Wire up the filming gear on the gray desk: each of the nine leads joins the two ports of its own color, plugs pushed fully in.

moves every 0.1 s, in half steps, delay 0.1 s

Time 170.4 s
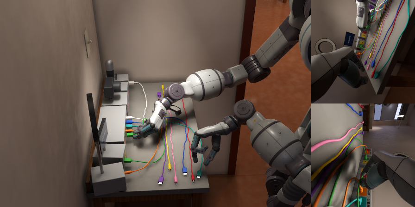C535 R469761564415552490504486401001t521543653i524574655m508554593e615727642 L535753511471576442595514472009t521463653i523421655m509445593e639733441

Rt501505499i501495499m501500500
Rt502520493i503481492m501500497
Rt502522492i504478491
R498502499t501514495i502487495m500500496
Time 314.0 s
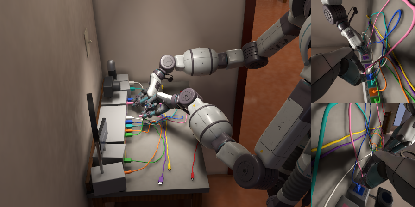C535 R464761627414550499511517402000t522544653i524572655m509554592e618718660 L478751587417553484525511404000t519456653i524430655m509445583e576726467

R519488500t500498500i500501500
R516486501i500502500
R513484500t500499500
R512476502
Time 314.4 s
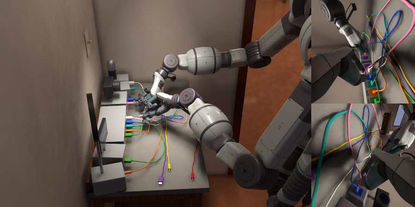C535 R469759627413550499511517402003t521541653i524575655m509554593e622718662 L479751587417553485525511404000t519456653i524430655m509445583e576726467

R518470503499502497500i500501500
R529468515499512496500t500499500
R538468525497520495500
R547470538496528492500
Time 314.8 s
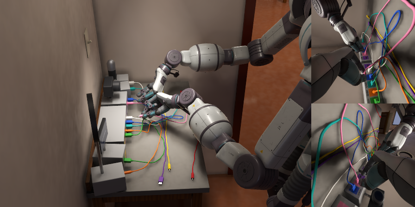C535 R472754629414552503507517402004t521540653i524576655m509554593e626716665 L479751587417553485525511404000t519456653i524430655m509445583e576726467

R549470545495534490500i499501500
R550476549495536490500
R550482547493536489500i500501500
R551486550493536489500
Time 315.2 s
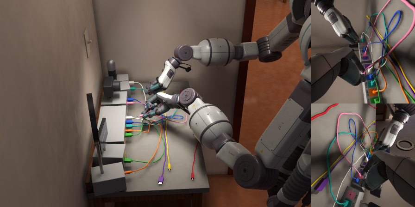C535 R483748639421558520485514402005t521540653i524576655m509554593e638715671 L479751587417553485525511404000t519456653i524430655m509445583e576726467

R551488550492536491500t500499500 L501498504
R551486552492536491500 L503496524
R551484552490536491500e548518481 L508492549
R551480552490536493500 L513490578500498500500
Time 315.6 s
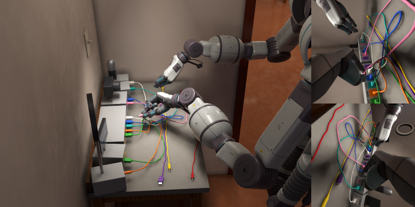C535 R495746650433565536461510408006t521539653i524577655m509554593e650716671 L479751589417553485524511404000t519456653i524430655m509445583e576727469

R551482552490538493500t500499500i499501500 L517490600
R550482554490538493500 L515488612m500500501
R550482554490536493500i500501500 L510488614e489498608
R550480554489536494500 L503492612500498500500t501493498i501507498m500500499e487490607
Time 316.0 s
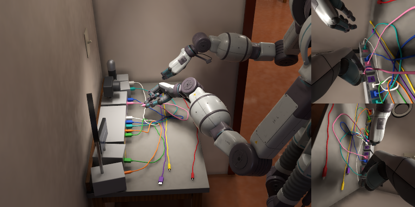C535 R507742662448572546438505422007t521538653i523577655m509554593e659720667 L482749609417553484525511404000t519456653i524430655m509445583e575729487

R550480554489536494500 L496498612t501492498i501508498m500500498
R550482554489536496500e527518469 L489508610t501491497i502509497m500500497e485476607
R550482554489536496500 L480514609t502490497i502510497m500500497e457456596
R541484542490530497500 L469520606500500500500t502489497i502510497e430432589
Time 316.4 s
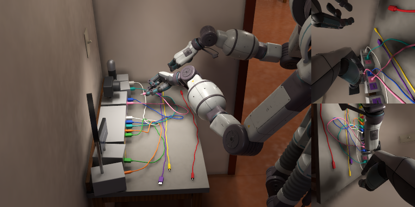C535 R518738674463578551420502440008t521538653i524578655m509554593e666723662 L481749632417553483527510404000t518456653i524430656m509445582e573725511

R528488532494522498500 L463526597m500499498e426420588
R514496517 L463524577e443428574
L473518552e464444556
L486510525e480470529
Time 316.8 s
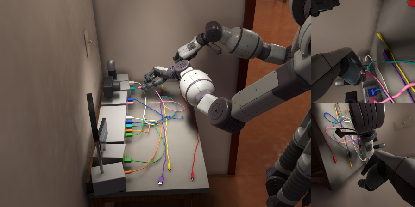C535 R526736681473581552411500454008t521538653i524578655m509554593e669725659 L474753653417552482527510404000t518455653i525430656m509444579e560711530

hold
Lt502492498i501509497
L498498499t502494499i500506498
Lt502495499i500505498m500501502
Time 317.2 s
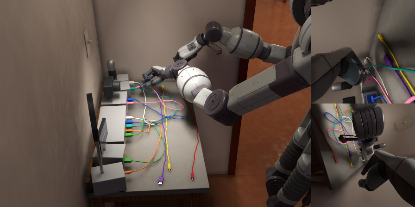C535 R526736681473581552411500454008t521538653i524578655m509554593e669725658 L473755656417553482527510404000t517455653i525430656m509444579e558707534

Lm500501503
L500502500m500501504
Li501505499
hold
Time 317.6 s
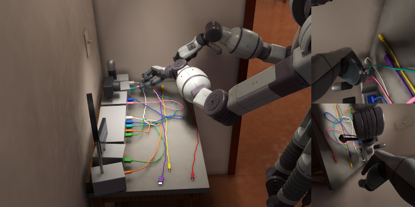C535 R526736681473581552411500454008t521538653i524578655m509554593e669725658 L472755656417553483527510404000t518456653i524430655m509445582e557707534

hold
R499500502
hold
L496508501e494494505
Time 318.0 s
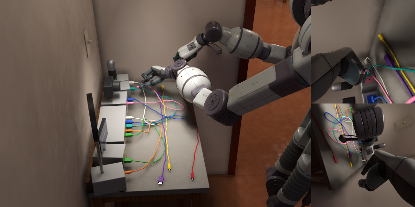C535 R526736681473581552411500454008t521538653i524578655m509554593e669725659 L472755656417553483527510404000t518456653i525430656m509445583e557707534

L491520501500498500500e488484511
L489528503e485480514
L489528501e488482511
L489520496e489486507
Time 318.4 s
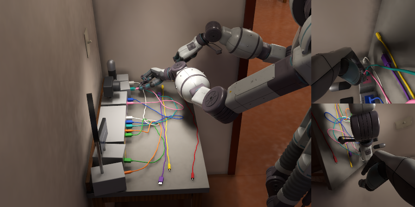C535 R526736681473581552411500454008t521538653i524578655m509554593e669725659 L471758657417553482528510404000t518456653i525430656m509445583e556704535

L489510496e489486503
L492506498e487488502
L494504498e485488502
L492498498e487488500
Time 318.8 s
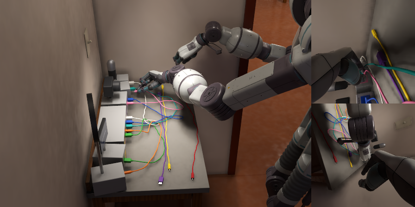C535 R526736681473581552411500454008t521538653i524578655m509554593e669725659 L469761656417553482528510404000t518456653i525430656m509445583e553701536

L496500499
hold
hold
hold
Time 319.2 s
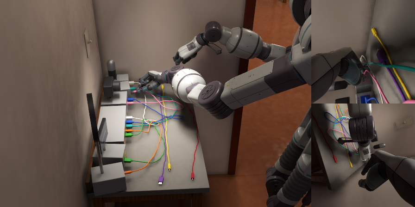C535 R526736681473581552411500454008t521538653i524578655m509554593e669725659 L468761656417553482528510404000t518456653i525430656m509445583e552700536

hold
hold
L500498500
hold
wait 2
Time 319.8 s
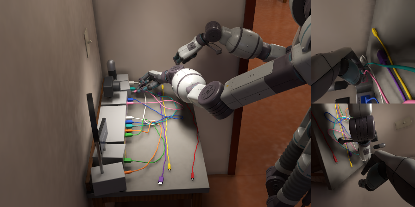C535 R526736681473581552411500454008t521538653i524578655m509554593e669725659 L468761656417553482528511404000t518456653i525430656m509445583e552700536

L496500499t503493498i501506498
L494500498e489488501
L492500498i501507498m500500499e483482501
L492500498t502493498m500500498e485484502
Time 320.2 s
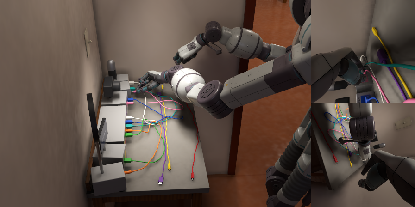C535 R526736681473581552411500454008t521538653i524578655m509554593e669725659 L467761656417553482528511404000t518455653i525430656m509445583e551699536

L494502498
L494498498
L494498498t502492498
Lt502491497i501508497m500499499
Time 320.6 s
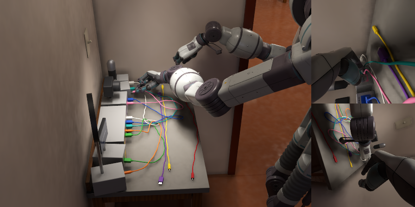C535 R526736681473581552411500454008t521538653i524578655m509554593e669725659 L466761655417553482528511404000t519455653i525430656m509445581e549697536

L494502498t502489497i501510497m500499498
Lt502488497i501511497
Lt502487496i502512496
L495500496t502486495i502513495m500500499
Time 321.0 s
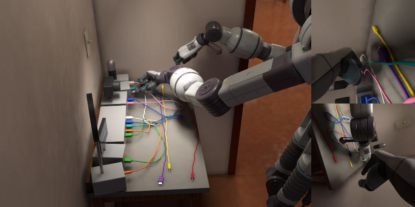C535 R526736681473581552411500454008t521538653i524578655m509554593e669725659 L466761655417553482528511404000t519455653i524431656m509444579e549697536

hold
Lt502487496
Lt502486496
Lt502491497i501509497
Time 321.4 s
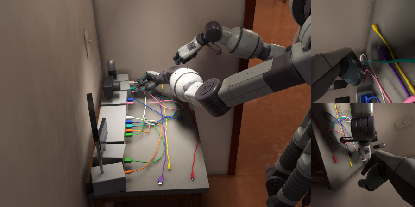C535 R525736681473581552411500454008t521538653i524578655m509554593e669725659 L465761655417553482528510404000t518455652i524431655m509444579e549697536

Lt502492498i501507498
L498500499t503488497i502511497
L494500498t503487496i502512496
L492500498t503486496i502514495
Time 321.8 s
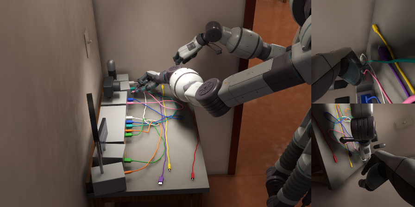C535 R526736681473581552411500454008t521538653i524578655m509554593e669725659 L465761655417553482528511404000t518455653i525431656m509444579e549697536

L492500498t503483495i502516494
L492500498t503480493i503518493
Lt504477492i504521492
Lt505475490i504523490
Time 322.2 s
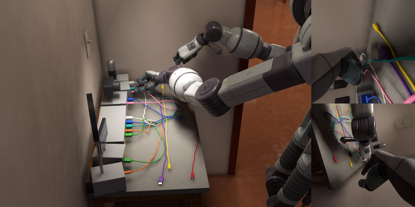C535 R526736681473581552411500454008t521538653i524578655m509554593e669725659 L464761655417553482528511404000t517454652i525432655m509444579e549696536

Lt507481492i504522489
hold
Lt507484494i503521491
Lt507488496i502517493
Lt506490497i502514494
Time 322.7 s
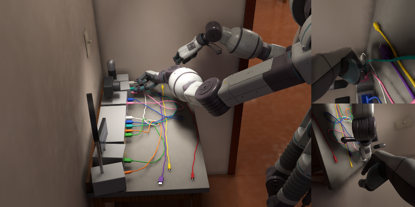C535 R526736681473581552411500454008t521538653i524578655m509554593e669725659 L464761655417553482528511404000t516447650i525436654m509444579e549696536

Lt506491498i502513495
Lt506492498i502511496
Lt507493498i502510496
Lt506493498i502510496
Lt506494498
L499498497t506496499i501507497m500501502
L501494498500498500500t505501501i500501500m500501507
L506492500t504508502i498492501m500501513
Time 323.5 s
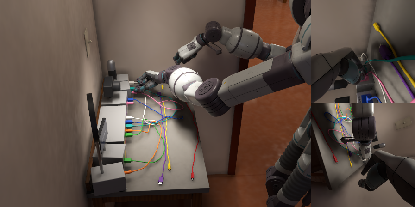C535 R526736681473581552411500454008t521538653i524578655m509554593e669725659 L464760655417553482528511404000t517448651i526436654m509444579e548696536

L514494502t504505502i499495501
L516498503t503507501i499493500m500500507
L516500503t501506501i499494500
L511500504
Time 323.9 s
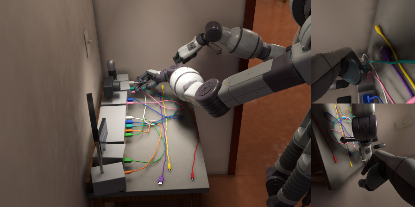C535 R526736681473581552411500454008t521538653i524578655m509554593e669725659 L466759655417553481528511405000t521455653i524430655m509446592e549697535

L506500502
Lt500501500
hold
L500502500
L501506498499504502500
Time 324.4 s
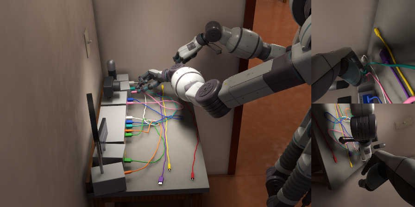C535 R526736681473581552411500454008t521538653i524578655m509554593e669725659 L468759655417553481528511405003t521459653i524425655m509446593e549697535

L503512497498508506500
L502516494498508508500
L501518496498510508500
L501512498498508506500
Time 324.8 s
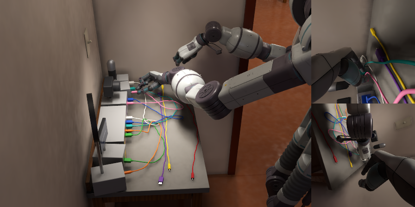C535 R526736681473581552411500454008t521538653i524578655m509554593e669725659 L468761655414549485523510403003t521459653i524425655m509446593e549699533

hold
hold
Lt500498500i500501500
L500502500t500495500i501505500
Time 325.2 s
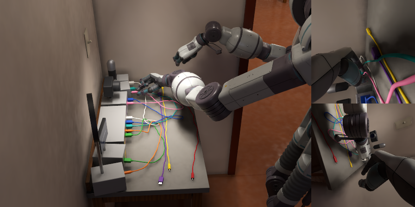C535 R526736681473581552411500454008t521538653i524578655m509554593e669725659 L468762655413548487520510403003t521459653i524425655m509446593e549699533

Lt500494500
Lt500494500i501505500
Lt500495500i500505500
Lt500500499
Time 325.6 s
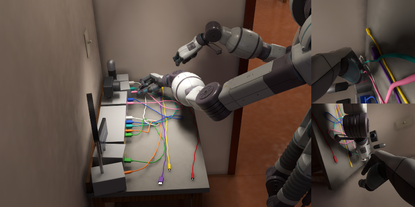C535 R526736681473581552411500454008t521538653i524578655m509554593e669725659 L468763655413548487520510403000t522453654i525430655m509446593e549699533

Lt500494498i501506498m500500499
Lt501487496i502512496m500500496
Lt502482495i503515495
L497498501501494496500t501483495m500500496
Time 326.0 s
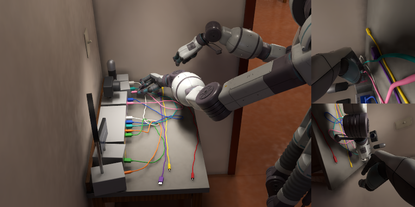C535 R526736681473581552411500454008t521538653i524578655m509554593e669725659 L468763655413548487520510403000t522453653i525431655m509446591e549699533

L492496504503488490500i502515494m500500496
L490494505503488490500i502516494m500500496
L489496501m500500496
hold
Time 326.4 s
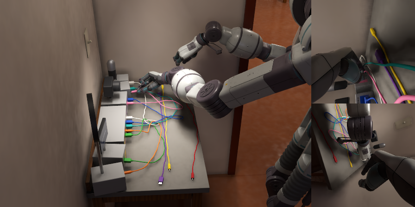C535 R526736681473581552411500454008t521538653i524578655m509554593e669725659 L468762656417553482527511404000t522452654i525431655m509446585e550698536

L490500497m500500496
hold
Lm500500496
hold
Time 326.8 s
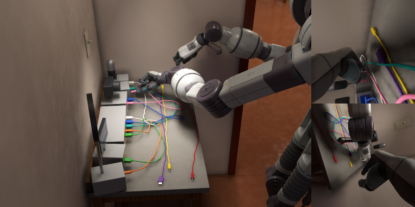C535 R526736681473581552411500454008t521538653i524578655m509554593e669725659 L467762655417553482528511404000t522452654i525431655m509445581e550698536

Lm500499498
hold
hold
hold
L498502493500510500500e484494478
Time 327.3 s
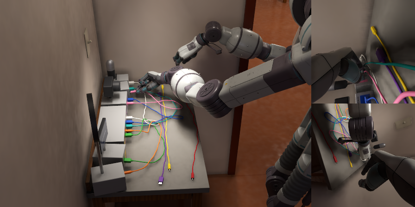C535 R526736681473581552411500454008t521538653i524578655m509554593e669725659 L467762655417553482528511404000t522452654i525431655m509445579e550698536

L497502489500518500500t502478492i503522491
L493500489500514500500t502475491i504524490
L491500495t503475490
L489500496
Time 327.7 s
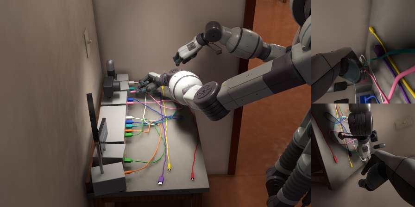C535 R526736681473581552411500454008t521538653i524578655m509554593e669724659 L466762654416553489519511402000t521451653i524431655m509445579e547697531

L489502496i505525489
hold
hold
hold
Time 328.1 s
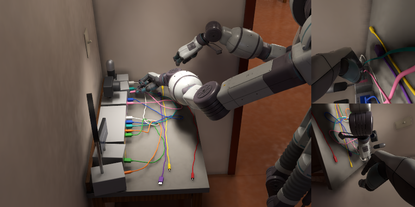C535 R526736681473581552411500454008t521538653i524578655m509554593e669725659 L466762654416553490519511402000t522451653i524431655m509445579e547697531

L487502494t504469487i506531486
L483502493t504467485i507533484
L482502492
L483502493
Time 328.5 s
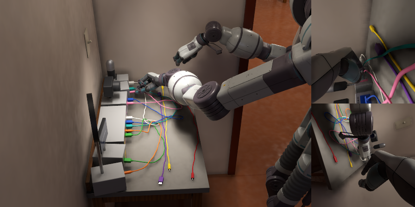C535 R526736681473581552411500454008t521538653i524578655m509554593e669725659 L465762654416553489519511402000t522451653i524432655m509445579e546697531

L485502493
hold
hold
hold
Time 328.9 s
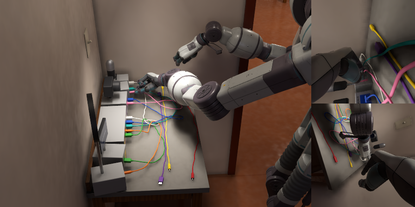C535 R526736681473581552411500454008t521538653i524578655m509554593e669725659 L465762654416553490519511402000t522451653i525432655m509445579e546697531

L485502495t504466484i507534483
R498502499 L483502495t504465484
L481502494i507535483
L479502493
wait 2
L485502495t504468486i506531485m500500501
L489502496t501480492i503519492m500501506
L495500496t500498498i500502498m500501511
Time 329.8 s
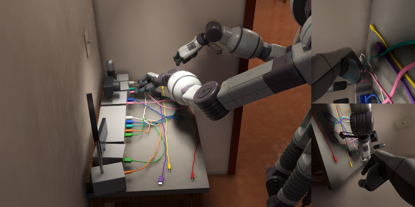C535 R526736681473581552411500454008t521538653i524578655m509554593e669725659 L465762654416553490519511402000t522451653i525432655m509445579e546697530

L501500498t500501500i500499500m500499509
R495504496499502497500 L506500500t500504500i500496500m500500508
R490504493499504497500 L515498500
R488504490499504497500 L520494502t500506500i499494500
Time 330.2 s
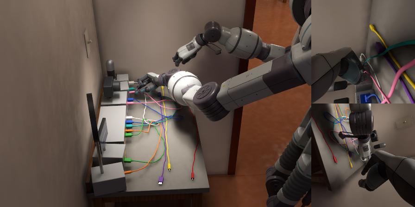C535 R525736680474581552411501454008t521538653i524578655m509554593e668725658 L465762653416553489519511402000t521455653i524429655m509445591e546697530

R488506490499504497500 L520488502t500502500i499499500
R488504492499504497500 L514484502t500502500i499498500
R487504489499504497500 L510484501t500501500i500499500
R487506489497504497500 L513478500e488492490
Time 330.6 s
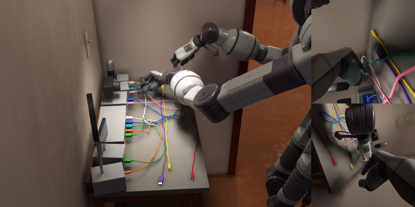C535 R522737678477582552410502457008t521538653i524578655m509554593e664726657 L470759654416553489519511402002t521458653i524426655m509446593e546698528

R483508486497506497500 L518472497501498498500
R480508485499506497500 L519472474501492498500t500501500i500499500
R478510483499508496500 L523478448501488496500t500501500
R477510480499508497500 L523482421501482496500
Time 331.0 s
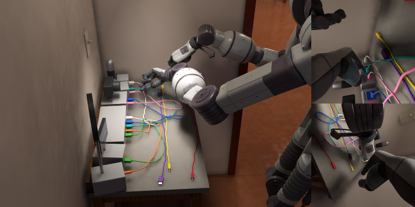C535 R519740676481584551408503461008t521538653i524578655m509554593e659728654 L474754650417554487523511403004t521459653i524424655m509446593e544697525

R475508480499508497500 L521482406502478494500e494518425
R479512481499508497500 L522484398502476494500e497518424
R476510482498508499500 L520486397502476494500t500501500i500499500e501518425
R478512483498506499500 L518488397501476496500e506518428
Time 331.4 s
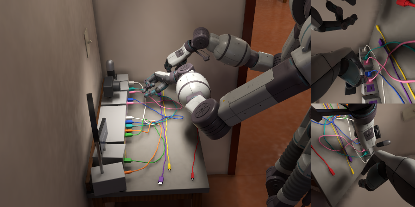C535 R514742672486585551406505467008t521538653i524578655m509554593e652730650 L479751630422558476537511408004t521460653i524424655m509446593e543701509

R478510483499506502500i500501500 L512486395501474496500e507516431
R479508481501508504500 L508490394504474495500e509514432
R481510481503508505500 L506492393504474495500e511512432
R479508481503506505500 L506490393503474497500e513510433
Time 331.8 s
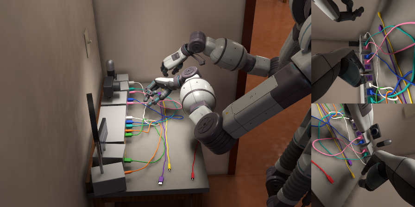C535 R509744668487585551404503472008t521538653i524578655m509554593e647733645 L482749607430562465553512416006t521461653i524423655m509446593e544705493

R478510483503506505500 L508494394501474496500e516510436
R480510483503508505500 L510498394502474494500e518510435
R480508483503508505500 L510498394504474495500t501501500i500499500e519510433
R481508481503506505500 L510498394503474497500e521508433
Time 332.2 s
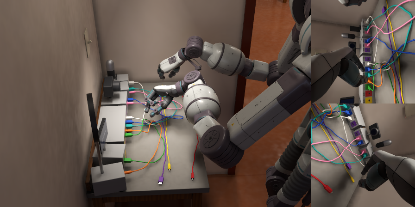C535 R505746664487584553403500477008t521538653i524578655m509554593e644735638 L484747584439565455567512427006t521461653i524423655m509446593e548707478

R483510482504506508500 L513502393503474497500t500501500e524506432
R484508484506506508500 L510500394505476497500e525502433
R486512485506506508500 L513506393503476497500e528502431
R485510487504506508500 L513508393503474497500e529500434
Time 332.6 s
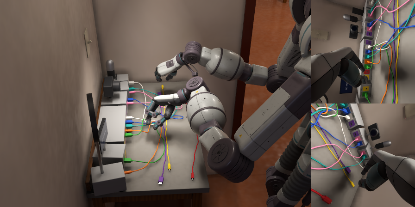C535 R501748661486581556402496482008t521538653i524578655m509554593e642737632 L487748561449569448579513440007t521462653i524422655m509446593e553708462

R484510484504506508500 L515508393505474497500e531498434
R485508487504504508500 L512506395505476497500e532496432
R490510486505504506500 L515510393503476497500t500501500i500499500e532494432
R492508491505504506500 L515510393505476497500e533492435
